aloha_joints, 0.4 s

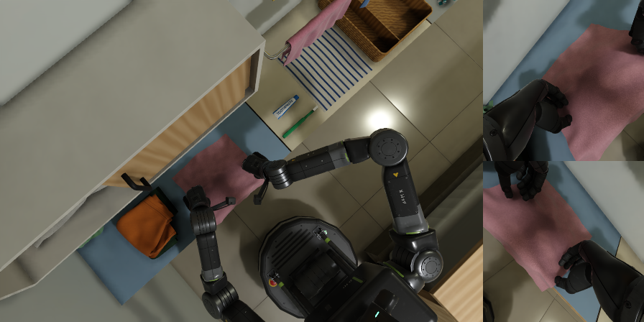R joints 113 27 -118 98 75 -52 64, 546 -78 18, -17 -4 -98, 95 25 -18, 22, tips 15 28 125, 21 65 125, 4 65 125, -13 66 122, -27 68 109. L joints 59 15 -32 87 29 -97 20, 596 125 18, -18 4 -98, -96 21 19, 21, tips 15 -28 124, 21 -64 125, 4 -66 125, -13 -66 122, -27 -68 109. Torso joints 186. Base. Camera 508 28 1179, 9 -8 -99, -67 -74 0
[1.025, 0.261, -0.553, 1.518, 0.514, -1.698, 0.342, 0.22, 0.015, -0.028, 0.124, 0.021, -0.064, 0.125, 0.004, -0.066, 0.125, -0.013, -0.066, 0.122, -0.027, -0.068, 0.109, 1.979, 0.476, -2.063, 1.708, 1.302, -0.914, 1.124, 0.23, 0.015, 0.028, 0.125, 0.021, 0.065, 0.125, 0.004, 0.065, 0.125, -0.013, 0.066, 0.122, -0.027, 0.068, 0.109, 0.186, 0.000, 0.000, 0.000]

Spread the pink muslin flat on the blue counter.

[1.032, 0.256, -0.555, 1.498, 0.513, -1.691, 0.337, 0.26, 0.015, -0.028, 0.124, 0.022, -0.070, 0.126, 0.004, -0.066, 0.125, -0.013, -0.066, 0.122, -0.028, -0.068, 0.109, 1.983, 0.470, -2.068, 1.691, 1.317, -0.906, 1.109, 0.24, 0.015, 0.028, 0.125, 0.021, 0.065, 0.125, 0.004, 0.066, 0.126, -0.013, 0.066, 0.122, -0.027, 0.068, 0.109, 0.186, 0.000, 0.000, 0.000]
